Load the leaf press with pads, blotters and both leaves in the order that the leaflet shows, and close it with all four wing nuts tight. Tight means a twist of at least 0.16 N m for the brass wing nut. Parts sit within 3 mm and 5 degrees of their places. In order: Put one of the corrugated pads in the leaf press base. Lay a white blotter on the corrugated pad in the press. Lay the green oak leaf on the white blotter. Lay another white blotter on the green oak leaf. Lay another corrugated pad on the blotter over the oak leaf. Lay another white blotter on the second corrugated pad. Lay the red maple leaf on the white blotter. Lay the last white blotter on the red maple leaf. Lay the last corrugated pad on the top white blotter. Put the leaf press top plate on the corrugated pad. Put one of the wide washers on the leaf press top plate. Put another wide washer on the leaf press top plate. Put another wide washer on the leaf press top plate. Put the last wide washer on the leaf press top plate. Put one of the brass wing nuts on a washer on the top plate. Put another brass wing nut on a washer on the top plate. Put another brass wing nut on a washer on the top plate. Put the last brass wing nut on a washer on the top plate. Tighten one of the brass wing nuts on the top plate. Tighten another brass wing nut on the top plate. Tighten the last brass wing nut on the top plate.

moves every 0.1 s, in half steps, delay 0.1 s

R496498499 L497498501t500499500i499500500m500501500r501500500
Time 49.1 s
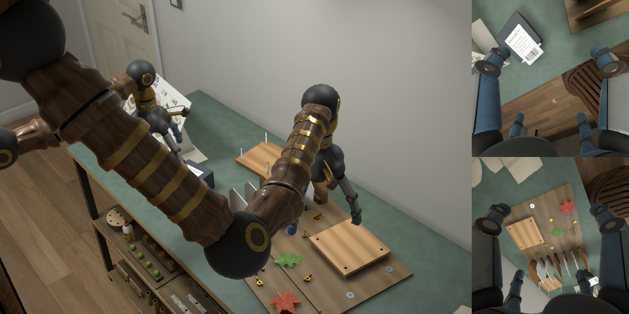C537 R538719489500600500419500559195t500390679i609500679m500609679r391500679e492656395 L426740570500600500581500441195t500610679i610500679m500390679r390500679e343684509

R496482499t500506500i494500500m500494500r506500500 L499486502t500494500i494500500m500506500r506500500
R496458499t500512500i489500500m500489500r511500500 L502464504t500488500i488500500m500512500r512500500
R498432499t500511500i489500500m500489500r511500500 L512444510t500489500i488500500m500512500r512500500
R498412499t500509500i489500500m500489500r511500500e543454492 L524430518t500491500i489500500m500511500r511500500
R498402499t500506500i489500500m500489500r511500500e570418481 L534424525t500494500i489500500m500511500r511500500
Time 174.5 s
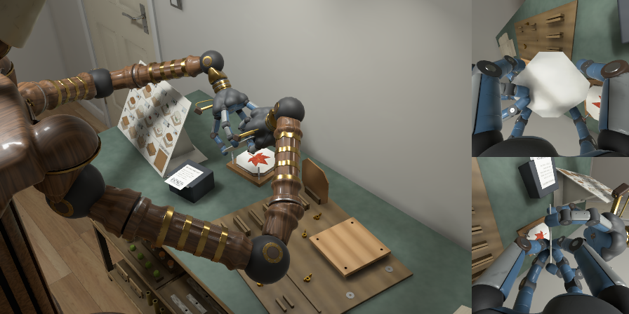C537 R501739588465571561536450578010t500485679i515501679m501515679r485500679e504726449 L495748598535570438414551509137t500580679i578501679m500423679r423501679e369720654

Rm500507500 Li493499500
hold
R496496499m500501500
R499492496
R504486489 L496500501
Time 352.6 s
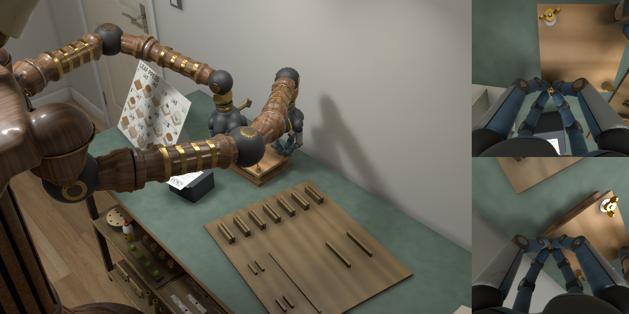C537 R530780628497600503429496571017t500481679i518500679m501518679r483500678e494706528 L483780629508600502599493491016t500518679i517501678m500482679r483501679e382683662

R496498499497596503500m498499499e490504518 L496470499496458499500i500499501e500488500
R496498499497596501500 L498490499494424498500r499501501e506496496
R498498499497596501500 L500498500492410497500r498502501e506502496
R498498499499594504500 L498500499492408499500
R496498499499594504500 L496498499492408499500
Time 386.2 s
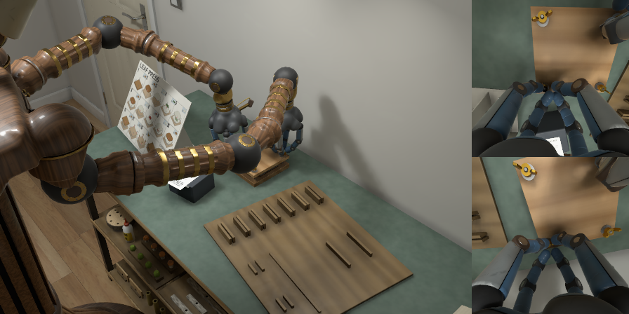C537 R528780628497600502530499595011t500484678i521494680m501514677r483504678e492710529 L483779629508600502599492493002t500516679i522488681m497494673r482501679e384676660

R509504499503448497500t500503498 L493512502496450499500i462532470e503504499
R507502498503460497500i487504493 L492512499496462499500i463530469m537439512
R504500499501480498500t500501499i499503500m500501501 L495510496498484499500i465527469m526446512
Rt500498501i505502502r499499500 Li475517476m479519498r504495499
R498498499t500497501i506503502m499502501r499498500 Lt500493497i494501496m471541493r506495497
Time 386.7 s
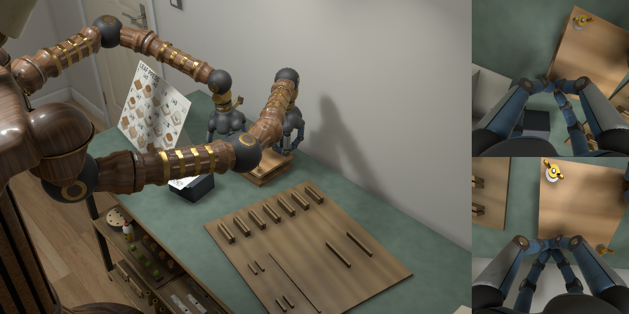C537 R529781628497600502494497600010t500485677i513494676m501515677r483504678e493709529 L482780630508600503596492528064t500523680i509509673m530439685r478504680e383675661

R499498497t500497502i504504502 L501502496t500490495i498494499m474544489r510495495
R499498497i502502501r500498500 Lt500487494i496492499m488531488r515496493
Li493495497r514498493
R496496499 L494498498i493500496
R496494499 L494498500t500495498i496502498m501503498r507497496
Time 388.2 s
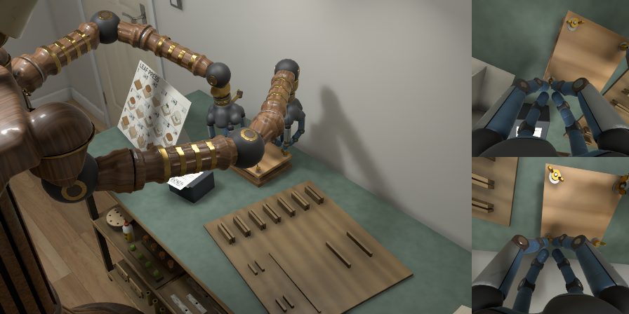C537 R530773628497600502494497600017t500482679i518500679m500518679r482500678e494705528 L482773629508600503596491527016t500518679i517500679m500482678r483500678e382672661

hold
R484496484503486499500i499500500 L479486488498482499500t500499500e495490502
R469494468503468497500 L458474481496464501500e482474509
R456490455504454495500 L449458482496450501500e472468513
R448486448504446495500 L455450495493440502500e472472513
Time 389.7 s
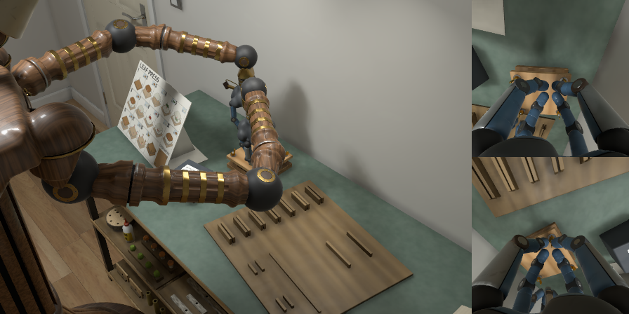C537 R506772604503600508416498555017t500482679i517500679m500518679r482500678e503712494 L502770648502600497495503600016t500517679i518500679m500482679r482500679e398677649

L526508518502476501500
L506502506503492499500
hold
hold
hold
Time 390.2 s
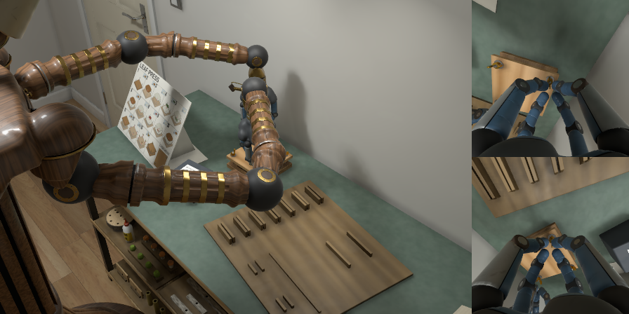C537 R506772604503600508416498555017t500482679i517500679m500518679r482500678e504712494 L509772652502600497475504597016t500517679i518500679m500482679r482500679e405682642

hold
hold
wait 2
L494496500
hold
hold
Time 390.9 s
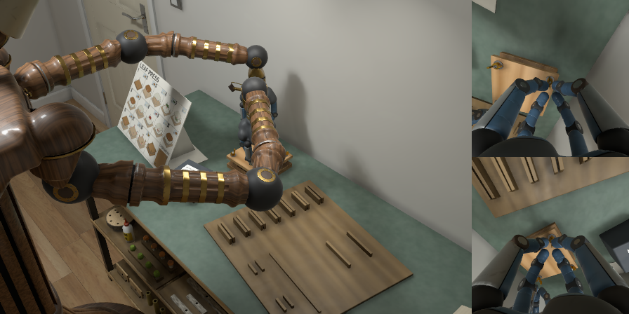C537 R506772604503600508417498555017t500482679i517500679m500518679r482500678e504712494 L509772652502600497476503597016t500517679i518500679m500482679r482500679e404681642

hold
L496516499
L495532496
L495536496
L496528499500506500500
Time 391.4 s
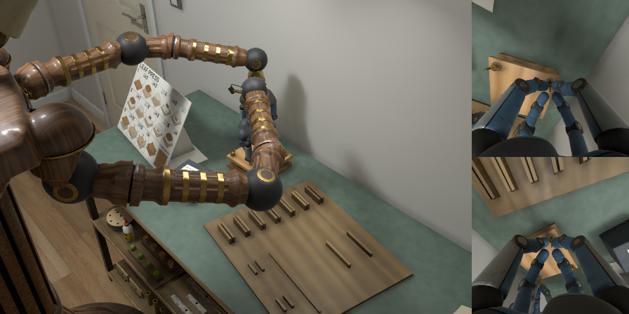C537 R506772604503600508417498555017t500482679i517500679m500518679r482500678e503712494 L509776652502600497476503597016t500517679i518500679m500482679r482500679e404684642

L496516499501540498500
L496504499501576496500
L496498499503592497500
L496498499503596497500i499501500
L496498499501596496500i499502500r501498500
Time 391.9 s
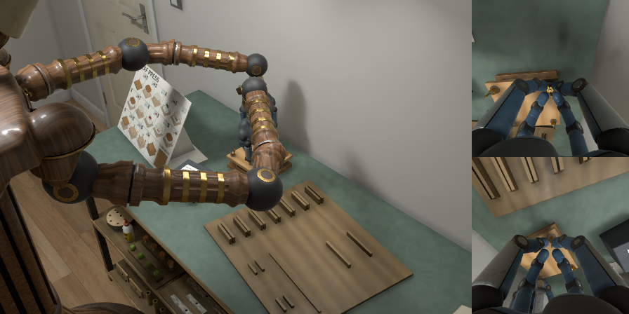C537 R506772604503600508417498555017t500482679i517500679m500518679r482500678e504712494 L509780652502600497523502597016t500517679i519498679m500482679r482501679e405688641

L496498501501594496500e508510490
L496494501503586497500i498503499
L496470501503552497500
L496456501501508498500
L496466501498458499500i498503499
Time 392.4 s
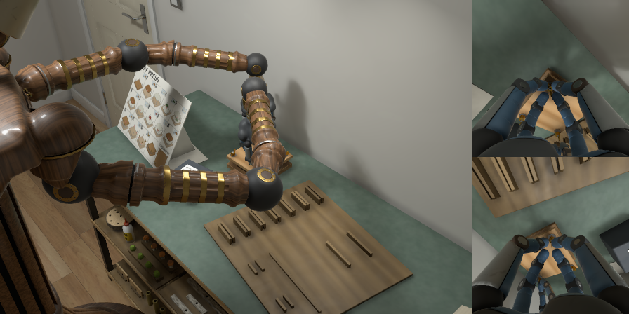C537 R506772604503600508417498555017t500482679i517500679m500518679r482500678e503712494 L508778651502600498584499554016t500517679i519499679m500482679r482500679e404688642

L496488499497422503500i499500500e510498484
R496510501 L496498501497408503500i500499500r500501500e516500484
R496526501498498499500 L498496499497404503500
R496532501 L496500499497404503500
R497528501 L496498499499404504500e510502484
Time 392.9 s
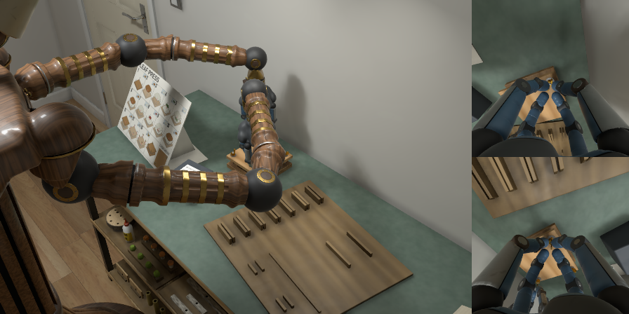C537 R506775604503600508416498555017t500482679i517500679m500518679r482500678e503713494 L508774652503600497533502595016t500517679i517501679m500482679r482500679e403685643

R497522501502518501500 L496498499499404504500
R497510501503556503500 L496496499497406501500e512500489
R496500499504586506500 L496498499497408501500
R497498501504596508500e488528511 L496496501497406503500
R497498501502598507500m497499499 L496498499497404503500
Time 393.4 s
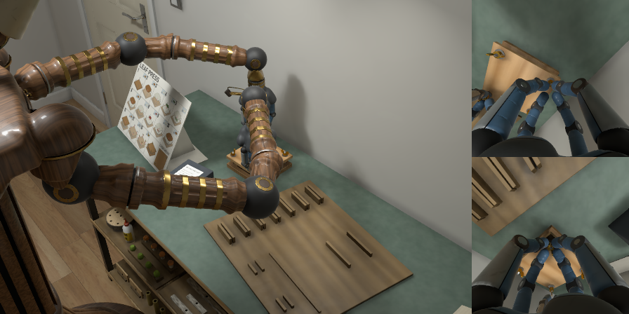C537 R506780604503600508442495581018t500481679i518500679m502519679r482500678e501720494 L508774652503600498446504584016t500517679i517500679m500482679r482500679e404684643

R500498500502600507500t500501499 L496498501497404503500
R498500499504600508500m496498499e485532512 L496500501497404503500e511504487
R498498499504600508500m495498499 L496498501497404501500
R497498501502600507500 L496496499499404502500
R498498499502598507500e483532517 L496498499497404503500e512504485
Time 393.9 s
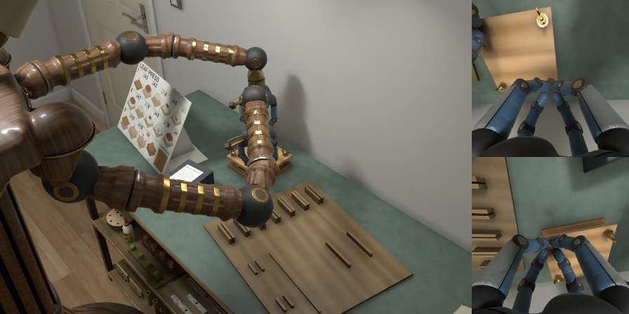C537 R506780604503600508532491594017t500482679i517500679m502518679r482500678e497728496 L508774652503600497400503508016t500517679i517500679m500482679r482500679e404682643

R498498499502598507500m495499499 L498498499497404503500
R498498499504600508500m496499500e480532514 L497496501497404503500
R496498499502600507500m495499500 L496496499497404503500
R499498497502600507500e479530518 L496498499499404502500e510500489
R498500499502600505500 L494498498499404502500
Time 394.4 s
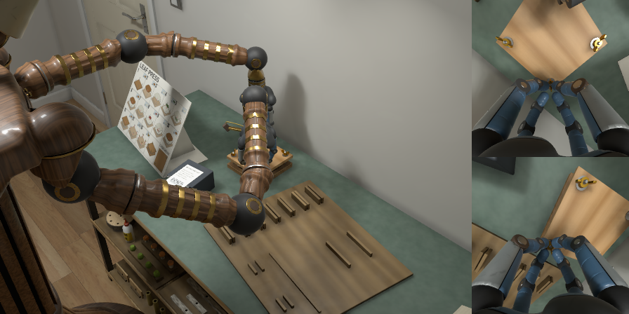C537 R506780604502600508596496529016t500482678i517500679m500518679r482500678e492738499 L509774652502600497433499426016t500517679i517500679m500482679r482500679e405681642

R496500499502598505500e476532519 L496496499497404501500
R494498498504598508500e486516514 L496498499497404503500e512504485
R496498499504600508500e474530520 L496498499497404503500
R498498499502600507500m498499499 L496496499497404501500
R496502501502598507500e467532527 L496498499497404501500
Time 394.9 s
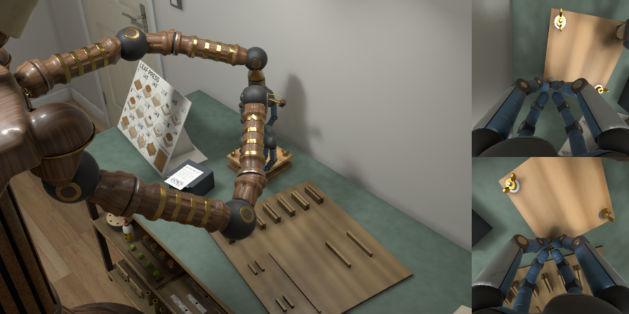C537 R506780604502600508579503439017t500482679i517500679m498518679r482500678e486746502 L509774652502600497518497402016t500517679i517500679m500482679r482500679e405678641

R496486501501576504500m500499499 L496510501499426502500
R494464498500536500500t500501500m500498500 L499534497499466502500
R496458499501486496500m500498500e520474503 L499540497500516500500
R497476501499440496500m501499500e550442477 L496520499501564496500e501554498
R498492499496412492500m502501500e563420465 L496502499502590494500e494554506
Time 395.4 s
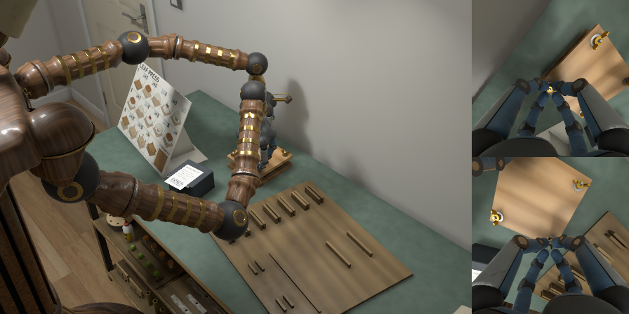C537 R506774604503600508543506410015t500483679i517500679m498517679r482500678e483749506 L509780651502600497560496420016t500517679i517500679m499482679r482500679e406682639

R499498497496406492500e549434470 L496500501503596497500
R497498497498406495500t500499500 L496500499503598497500m502502500
R499498497498406495500e520466490 L496498499503596497500
R498498499498408495500 L496498501501594496500t500500499m503502500
R498498499498408495500e519464494 L496498499501596496500
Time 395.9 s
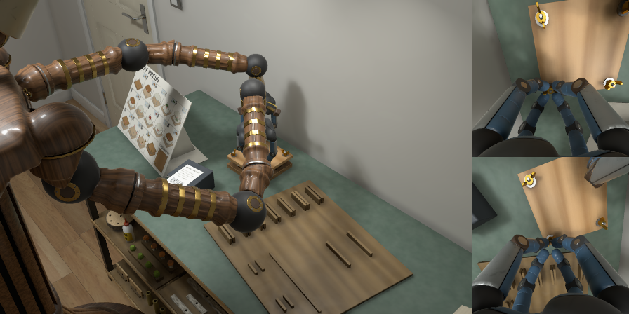C537 R506774604504600508596499473016t500482679i517500679m500518679r482500678e494734499 L509780651502600497476498403016t500518679i517500679m498482679r482500679e404688642

R498498499498408495500 L496498499503596497500
R498496499498408493500 L498498499503596497500m503501499e512508485
R498498499498408493500 L498498499503594497500
R498498499496410492500e515464499 L496496499503594497500t500499500m503501499
R498498499496410492500 L494498498503596499500
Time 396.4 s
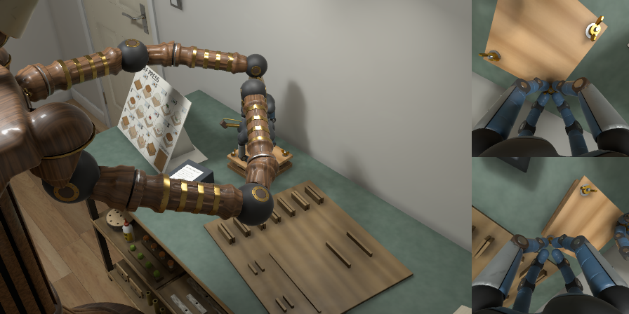C537 R506774604503600508582493557016t500482679i517500679m500518679r482500678e498726496 L509780652503600497409502460016t500519679i517500679m500483679r482500679e404690642

R496498501498408493500 L496496499501596498500
R496498501498408495500e510472501 L498498499501596496500e509508486
R498496499496408492500 L496498499503594497500
R498498499496408492500 L496496499503594497500
R498498499498408493500e508474503 L496498499503596497500t500498499e508510488
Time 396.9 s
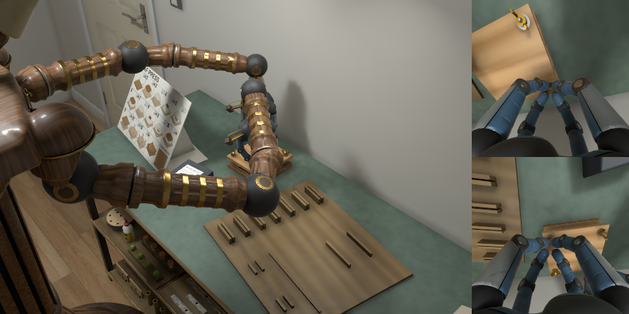C537 R506774604503600508508492599016t500482679i517500679m500518679r482500678e502717495 L509780652502600497412503547016t500518679i517500679m501482679r482500679e404691642

R498498499498408493500 L496498501501596496500
R498496499498410493500 L496498499501596496500
R496498499496410492500e506476506 L496498499503594497500e509506486
R497498501496408492500 L496498499503594497500m500500499
R498498499496408492500 L498496499503596497500
